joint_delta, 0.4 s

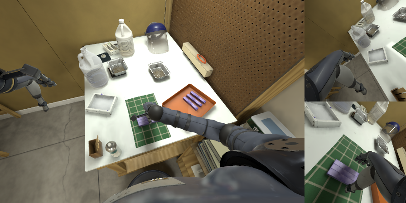R joints 24 27 -59 103 3 -72 60, 483 -87 928, 0 0 -100, 100 3 0, 88, tips 15 -5 125, 22 98 125, 4 98 125, -12 98 122, -27 96 107. L joints 41 54 -22 126 52 -98 41, 492 281 1238, 0 0 -100, -100 0 0, 96, tips 15 12 123, 21 -106 124, 4 -106 125, -12 -107 122, -28 -104 102. Torso joints 900. Base. Head -15 55. Camera 120 -18 1601, 55 -15 -82, -26 -97 0

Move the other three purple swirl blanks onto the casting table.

R490553557541513441559508t500492498i500509498m500510499r500510499l500509495 L500500500500500500500500 B500500500
